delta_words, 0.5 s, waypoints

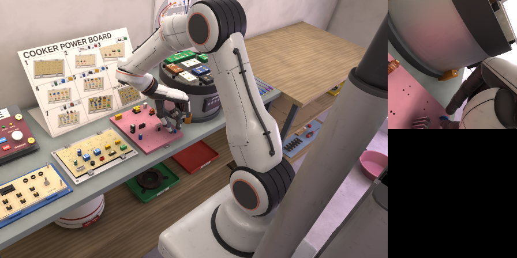R 38 751 907, 29 93 -25, 75 -6 66, 2, tips 21 50 176, 23 83 178, 9 62 105, -14 57 94, -30 56 84. Base. Camera 780, 9 64 77, 99 -15 0

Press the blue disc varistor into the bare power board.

R down 4 tipleft 1 close 2t500504500i500496500m500500500r500500500l500500499 B500500500
